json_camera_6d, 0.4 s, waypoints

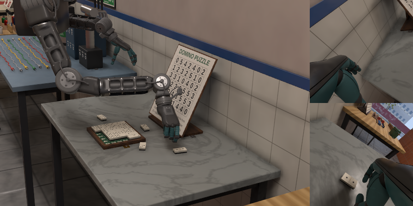R 62 144 1705, -5 93 37, 32 37 -87, 18, tips 17 24 106, 17 70 108, 6 43 74, -10 40 66. L -170 -217 2372, -2 94 34, -100 -3 5, 96, tips 15 12 123, 21 -106 124, 4 -106 125, -13 -107 122. Camera 755, 2 -94 -34
{"right": {"position": [0.062, 0.144, 1.705], "rotation": [0.946, -0.075, 0.314, 0.319, 0.367, -0.874], "gripper": 0.018, "thumb": [0.017, 0.024, 0.106], "index": [0.017, 0.070, 0.108], "middle": [0.006, 0.043, 0.074], "ring": [-0.010, 0.040, 0.066]}, "left": {"position": [-0.170, -0.217, 2.372], "rotation": [-0.057, 0.337, -0.940, -0.998, -0.035, 0.048], "gripper": 0.096, "thumb": [0.015, 0.012, 0.123], "index": [0.021, -0.106, 0.124], "middle": [0.004, -0.106, 0.125], "ring": [-0.013, -0.107, 0.122]}}

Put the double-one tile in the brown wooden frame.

{"right": {"position": [0.090, 0.170, 1.696], "rotation": [0.956, -0.078, 0.283, 0.293, 0.323, -0.900], "gripper": 0.018, "thumb": [0.017, 0.024, 0.106], "index": [0.017, 0.070, 0.108], "middle": [0.006, 0.043, 0.074], "ring": [-0.010, 0.040, 0.065]}, "left": {"position": [-0.170, -0.217, 2.372], "rotation": [-0.058, 0.336, -0.940, -0.998, -0.036, 0.048], "gripper": 0.096, "thumb": [0.015, 0.012, 0.123], "index": [0.021, -0.106, 0.124], "middle": [0.004, -0.106, 0.125], "ring": [-0.013, -0.107, 0.122]}}
